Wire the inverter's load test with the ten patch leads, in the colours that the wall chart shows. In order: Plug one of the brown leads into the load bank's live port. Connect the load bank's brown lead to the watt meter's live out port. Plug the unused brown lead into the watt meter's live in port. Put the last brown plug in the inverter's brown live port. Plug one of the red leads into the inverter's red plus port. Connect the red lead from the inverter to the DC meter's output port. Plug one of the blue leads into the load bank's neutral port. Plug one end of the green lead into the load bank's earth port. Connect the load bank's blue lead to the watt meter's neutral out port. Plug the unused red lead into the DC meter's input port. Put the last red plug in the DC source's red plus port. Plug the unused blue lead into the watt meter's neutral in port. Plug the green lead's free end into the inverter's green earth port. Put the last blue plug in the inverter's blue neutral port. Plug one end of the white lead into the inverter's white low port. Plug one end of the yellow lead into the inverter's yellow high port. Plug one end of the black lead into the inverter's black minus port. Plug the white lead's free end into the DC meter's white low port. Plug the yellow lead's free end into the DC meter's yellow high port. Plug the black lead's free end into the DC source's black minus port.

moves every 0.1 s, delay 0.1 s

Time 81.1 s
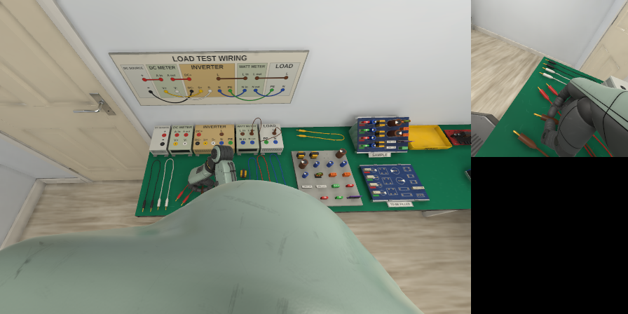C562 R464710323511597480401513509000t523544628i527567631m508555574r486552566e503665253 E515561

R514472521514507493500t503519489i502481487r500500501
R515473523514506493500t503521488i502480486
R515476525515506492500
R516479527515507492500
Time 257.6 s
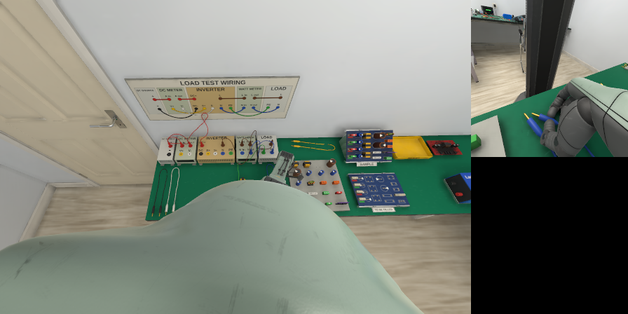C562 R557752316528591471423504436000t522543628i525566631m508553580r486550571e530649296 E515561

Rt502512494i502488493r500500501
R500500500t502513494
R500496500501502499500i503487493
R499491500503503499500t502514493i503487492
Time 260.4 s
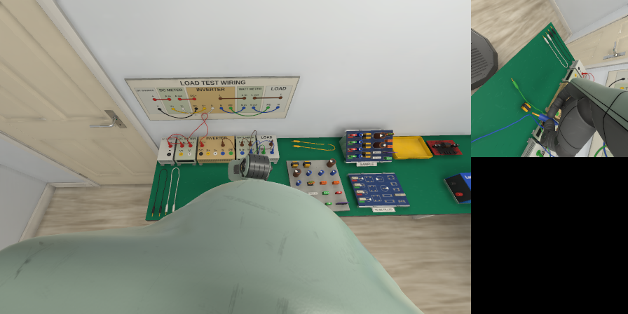C562 R511686331547580536412542523000t522543629i525566631m508554577r486551568e503665233 E515561

R475501534515509499500
R484501542515509499500
R494501546516509499500
R501502547516509498500
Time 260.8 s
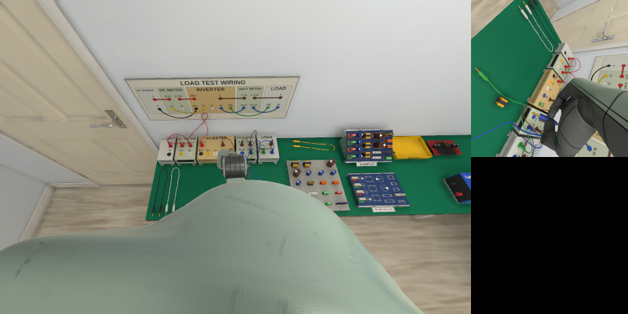C562 R505686351557569545419536547000t522543629i525566631m508554577r486551568e505665235 E515561

R506502546516509498500
R508505544516509498500
R509510544515509498500
R508519542515509497500
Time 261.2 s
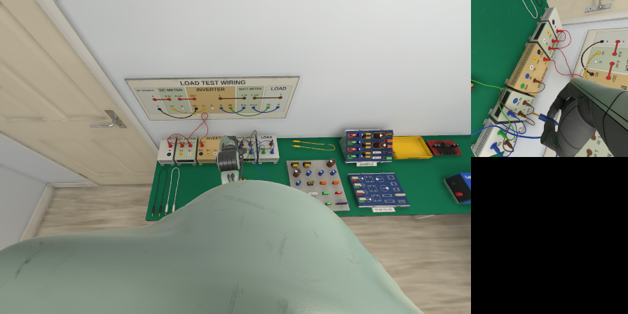C562 R509689371566556550429526566000t522543629i525566631m508554577r486551568e505665242 E515561

R507526538516509497500
R505528528514508498500
R502527518512506498500
R502528512511505498500
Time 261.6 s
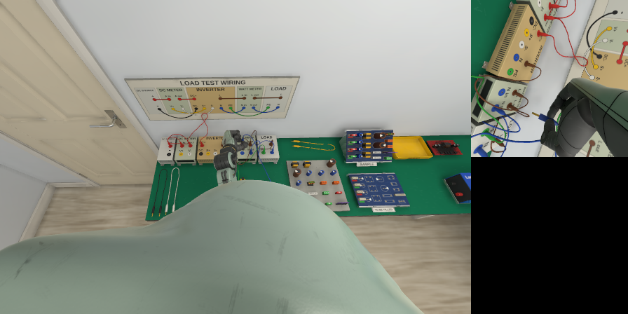C562 R512699381574545550438515577000t522543629i525566631m508554577r486551568e504665246 E515561

R501527510509505498500
R500525509508504499500
R500523508507504499500
R501523506507504499500
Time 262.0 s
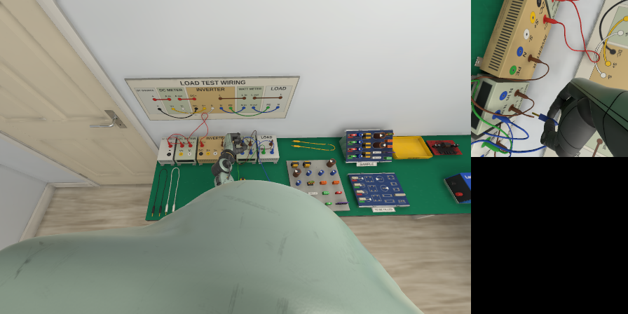C562 R513710385579537549445507583000t522543629i525566631m508554577r486551568e503665251 E515561

R500522505507504499500
R500520503506504499500
R500511501504502499500
hold
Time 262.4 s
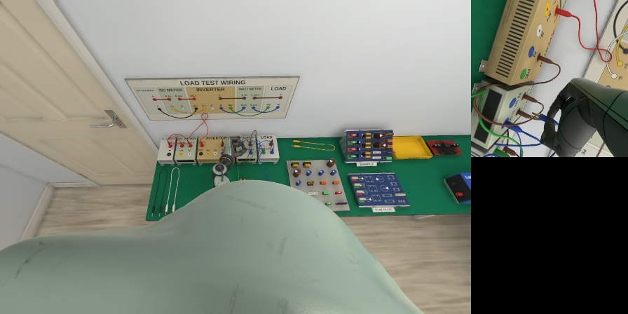C562 R513717387582531548449500586000t522543629i525566631m508554577r486551568e502665256 E515561

R500500500t503520488i504480486m500500499r500501499
Rt503516491i504484489m500500498r500501498
Rt502512494i503488492m500501497r500501498
R500500500t501510495i502489493m500500499
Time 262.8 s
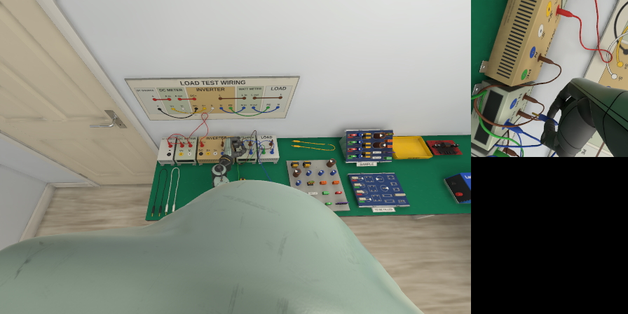C562 R513717387582531549449500586000t522543629i527566631m508555575r486552567e502665256 E515561

hold
Ri498490494r500500501
R500502500
R500509500
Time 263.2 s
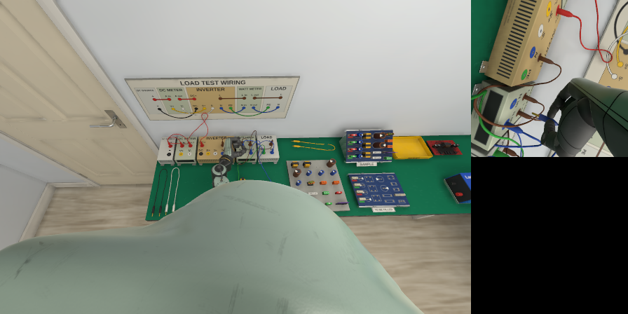C562 R513718387582531548449500586000t522543629i526566631m508554574r486552567e502665256 E515561

R499516500
R499519500
R499517500
R500513500
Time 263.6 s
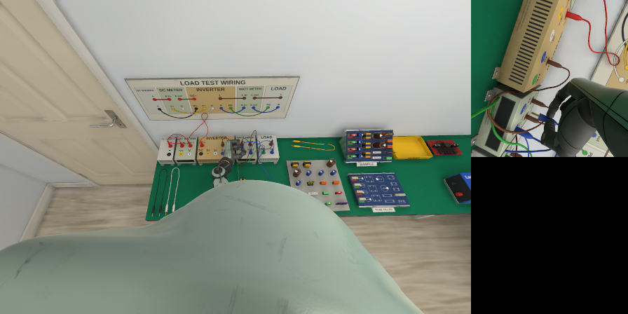C562 R512725387582531548449500586000t522543629i526566631m508554574r486552567e501664259 E515561

R500508500t503511495m500500501
R500505500
R500505500
R500504500
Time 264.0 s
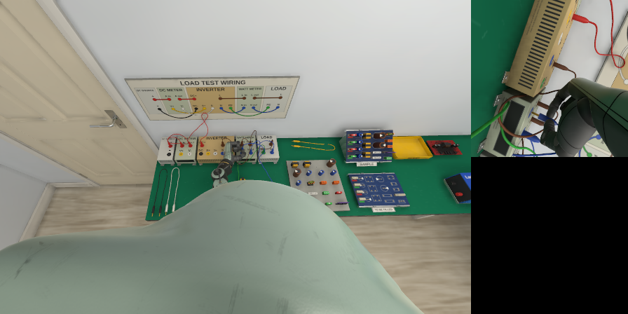C562 R512728387582531549449500586000t522543629i526566631m508554575r486552567e501664261 E515561

R500504500i501489493
R500505500t503513493i501487492
R500506499t504516492i502485490
Rt505518490i502483488
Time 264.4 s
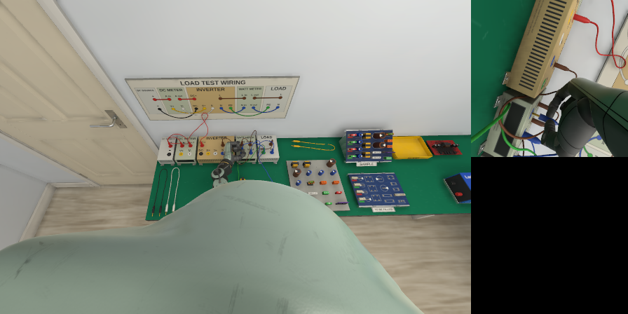C562 R512729388582531549449500586000t521544629i527566631m508554575r486552567e500664262 E515561

Rt505520488i502481486
Rt506522487i505479485
hold
hold
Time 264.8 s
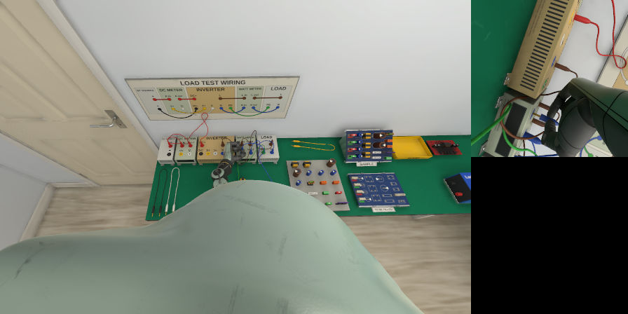C562 R512729388582531549449500586000t521544628i525566631m508554575r486552567e500664262 E515561

R501498499
R500491499
R500484500
R500482500
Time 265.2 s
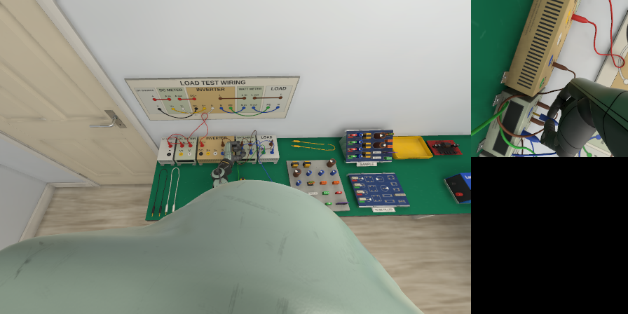C562 R512725387582532548449500586000t522544629i525566631m508554575r486552567e501664259 E515561

R501488500
hold
R500500500
hold
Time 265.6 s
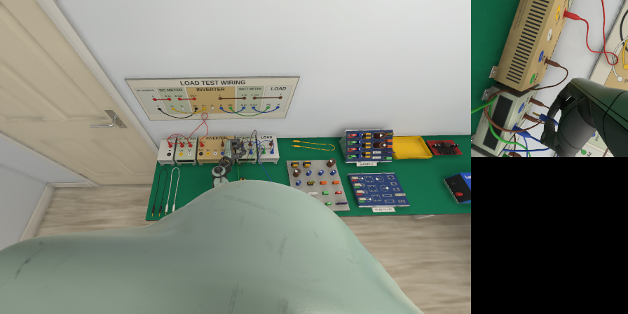C562 R512722387582531548449500586000t522544629i525566631m508554575r486552567e501665258 E515561

hold
hold
R500507499
R500514499
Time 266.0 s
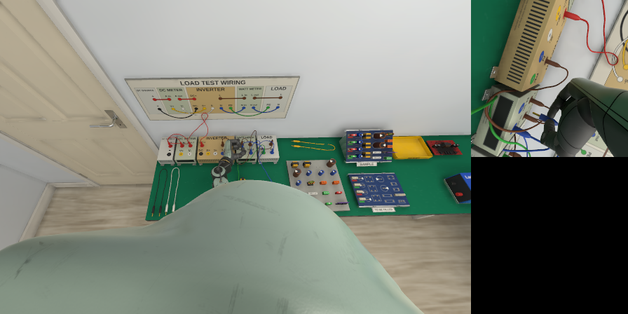C562 R512723387582531548449500586000t522544629i525566631m508554575r486552567e501665259 E515561

R500513500
R500509500500500501500
R500506500
R500505500
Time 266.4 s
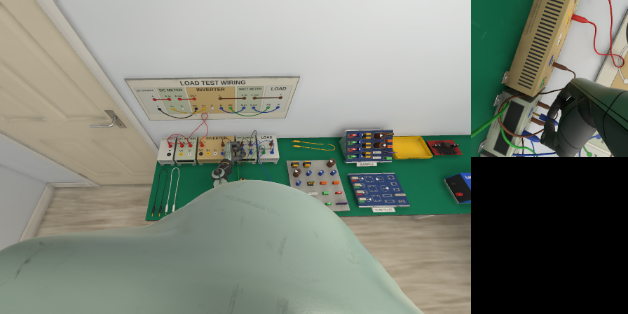C562 R512728387581532548449500586000t522544629i525566631m508554575r486552567e501664260 E515561

R500504500
R500504500
R500503500
R500503500
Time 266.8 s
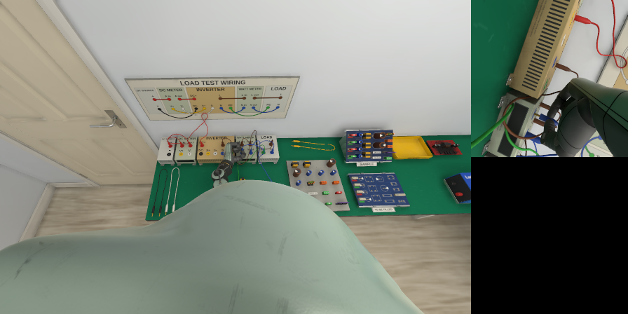C562 R512730387581532548449500586000t522544629i525566631m508554575r486552567e501664261 E515561

hold
hold
hold
hold
R500502500
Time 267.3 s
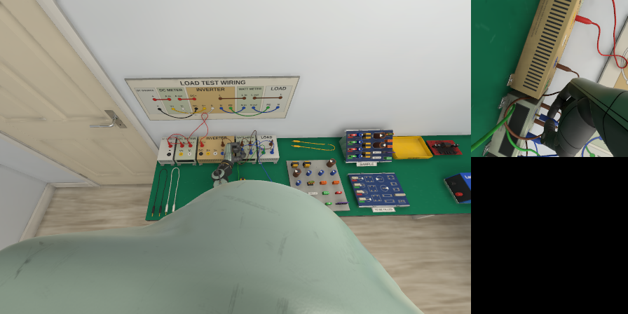C562 R512730387581532548449500586000t522544629i525566631m508554575r486552567e500664262 E515561

R501503499t505525484i506476482
R501504499t505526484i506476481
R501503499
R500504499
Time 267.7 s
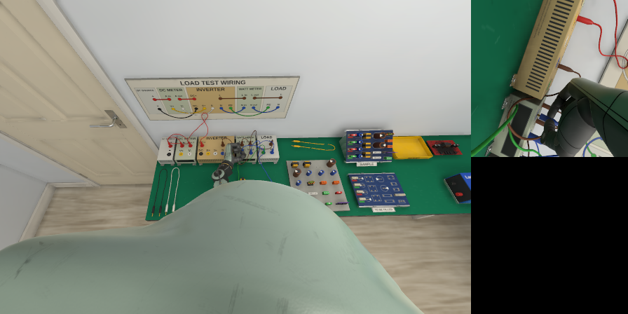C562 R513731387581532548449500586000t522544629i525566631m508554575r486552567e500664262 E515561

R500506499t504527483i506474481
R500508498
R501510498
R501512498
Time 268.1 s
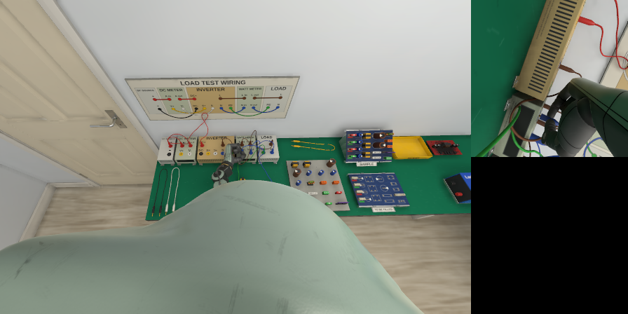C562 R513733387581532549449499586000t521545629i524566632m508554575r486552567e500664264 E515561

R501511498
R501511497499500500500
hold
hold
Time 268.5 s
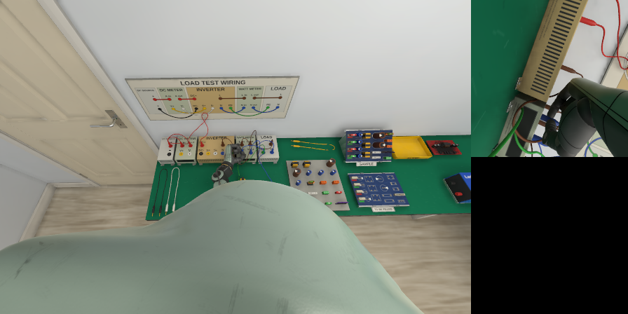C562 R513734387582531549449498586000t519545629i524567632m508554575r486552567e500664266 E515561

R501505498499500500500t506524485i506475482m500499501r500499501
R500500500500500500500t505513492i503487490m500499506r500498505
R500500500500500500500t503500498i500501496m500498512r500498508
R500500500t502495500i499506499m500500509r500497511
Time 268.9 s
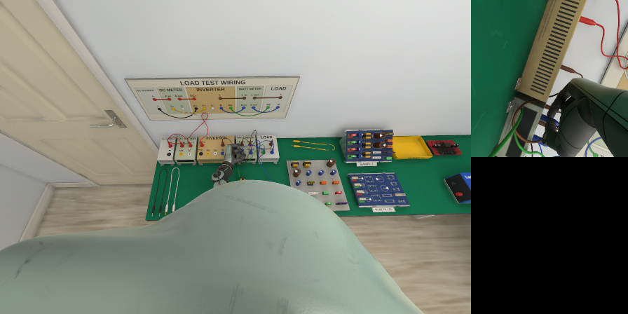C562 R513733387581532549449498586000t521544628i525567631m508553582r486550572e500664263 E515561

Rt502495501i499507500m500500507
Rt501495501i499506500
Rt501498500i500502500
R499499500t500500501m500500501
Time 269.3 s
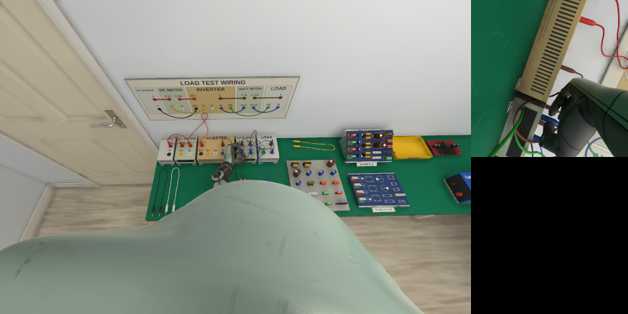C562 R513733387581532549449498586005t523539628i524574630m508552589r486548580e500664264 E515561

R497499498t500501500i500499500
R495498496i500499500
R490494494
R485490492
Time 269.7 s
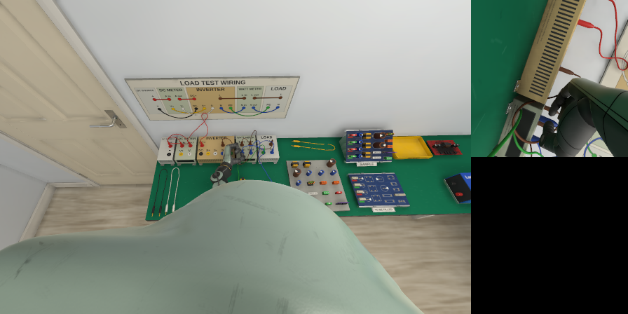C562 R509731385581532549449498586004t523540629i524573630m508552589r486548580e500664262 E515561

R484485489497499502500
R485481488495498504500
R489482490493497505500
R493486493492496506500
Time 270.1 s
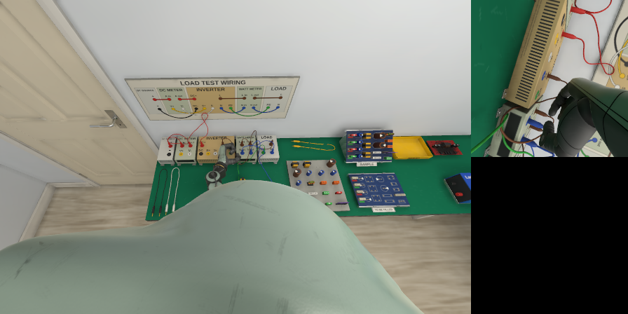C562 R503724380577541548446502584004t523540629i524573630m508552589r486548580e502665253 E515561

R494488495492496506500
R495490494491497506500
R495490493491497506500
R495489492491496507500
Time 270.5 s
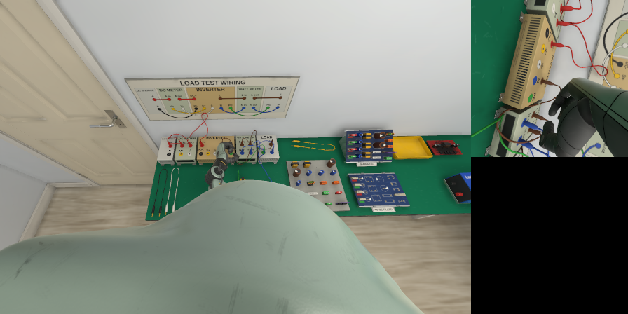C562 R500720377570555546441508580004t523540629i524573630m508552589r486548580e504665247 E515561

R496489491491495508500
R496490489490495508500
R495491486488495508500
R495492484487495509500
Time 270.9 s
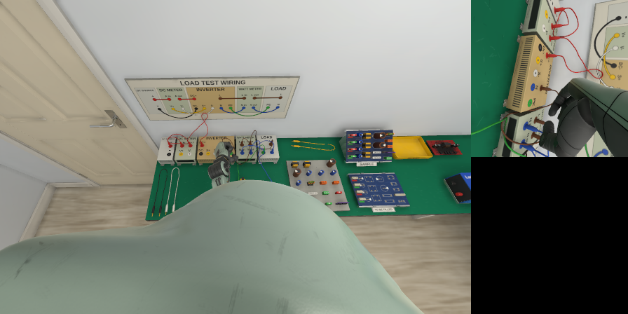C562 R498716372560568542434512574004t523540629i524573630m508552589r486548580e505665244 E515561

R496494482487495510500
R497497481487495510500
R498500481486494509500
R498503481486494509500
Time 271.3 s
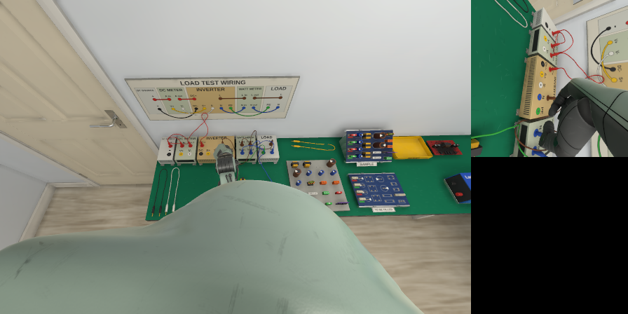C562 R495715363545583532426516565004t523540629i524573630m508552589r486548580e505665244 E515561

R498505481486495510500
R498506481486495510500
R499507482486495510500
R499509482486495510500
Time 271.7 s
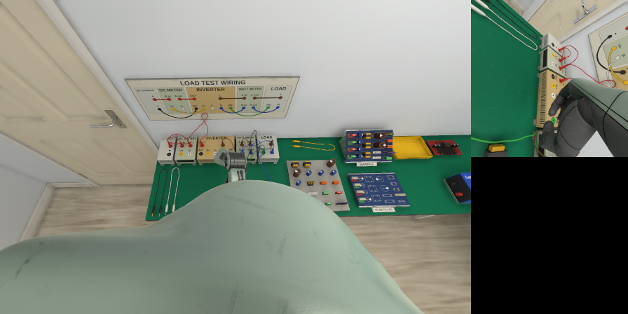C562 R494718354530594518418516555004t523540629i524573630m508552589r486548580e504665246 E515561

R499510482486495509500
R499510482486495509500
R500511483486494510500
R500512483486494510500
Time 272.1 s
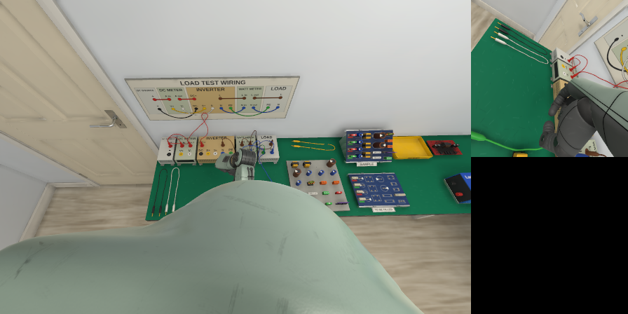C562 R492722345514599500411513544004t523540629i524573630m508552589r486548580e505665251 E515561

R499512484486495509500
R499513484486495509500
R499514485487494509500
R499515485486494509500
